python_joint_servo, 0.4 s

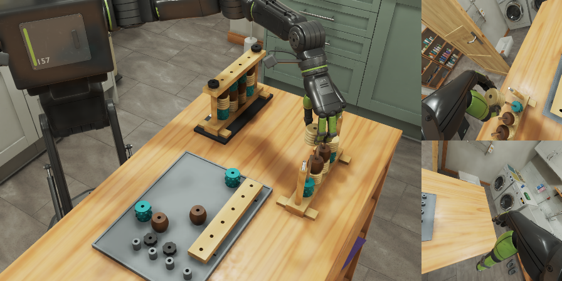R joints 91 33 -55 87 -121 100 -138, 580 -179 341, 0 0 -100, 100 0 0, 96, tips 15 -12 123, 21 106 124, 4 106 125, -13 107 122, -28 104 102. L joints 111 60 -111 55 103 -56 -5, 606 526 232, 1 1 -100, -100 -4 -1, 34, tips 15 -20 124, 24 -70 126, 6 -69 125, -10 -43 56, -22 -42 51. Torso joints 453. Base. Camera 1302 27 938, -71 24 -66, 34 94 -2
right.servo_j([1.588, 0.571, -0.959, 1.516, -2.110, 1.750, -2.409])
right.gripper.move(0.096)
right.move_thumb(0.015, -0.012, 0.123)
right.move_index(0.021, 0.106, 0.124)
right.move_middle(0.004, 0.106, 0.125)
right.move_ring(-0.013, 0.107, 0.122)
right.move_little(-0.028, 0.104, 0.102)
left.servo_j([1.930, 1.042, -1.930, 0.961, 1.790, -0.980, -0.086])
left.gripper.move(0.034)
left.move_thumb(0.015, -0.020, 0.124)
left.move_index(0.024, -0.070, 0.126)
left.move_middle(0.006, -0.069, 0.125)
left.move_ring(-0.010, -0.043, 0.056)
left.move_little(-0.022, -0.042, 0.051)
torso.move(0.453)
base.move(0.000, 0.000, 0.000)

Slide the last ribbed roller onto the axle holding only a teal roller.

left.servo_j([1.903, 1.041, -1.928, 0.959, 1.789, -0.965, -0.087])
left.gripper.move(0.020)
left.move_thumb(0.016, -0.034, 0.121)
left.move_index(0.023, -0.061, 0.124)
left.move_middle(0.006, -0.063, 0.124)
left.move_little(-0.021, -0.041, 0.052)
